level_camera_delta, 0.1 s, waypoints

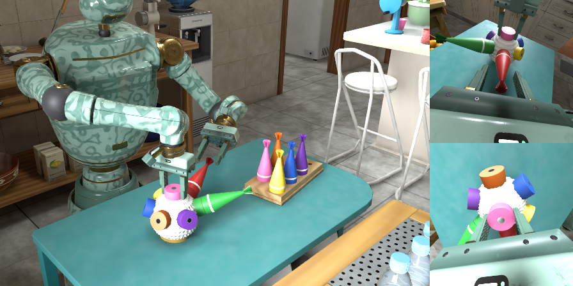R -110 665 1107, 0 100 1, -89 0 46, 50. L -19 646 1272, -39 47 -79, -89 2 45, 55. Base. Camera 803, 0 42 91, 100 0 0

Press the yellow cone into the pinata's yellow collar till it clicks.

R500496500500500501494 L530476513523499489500 B500500499
